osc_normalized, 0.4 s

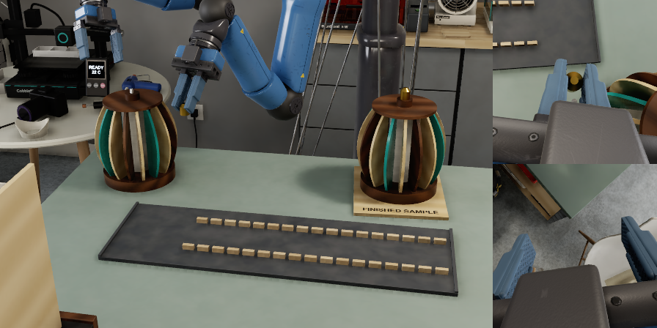R 599 199 1072, -17 50 -85, 61 73 31, 94. L 340 547 1073, 27 64 -72, 92 -38 1, 19. Base. Camera 117 1900 1593, 6 -90 -43, -100 -6 -2

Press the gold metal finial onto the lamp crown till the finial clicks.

[0.000, 0.000, 0.000, 0.000, 0.000, 0.000, -1.00, 0.427, -0.305, 0.144, 0.024, -0.010, -0.460, 1.00, 0.000, 0.000, 0.000]
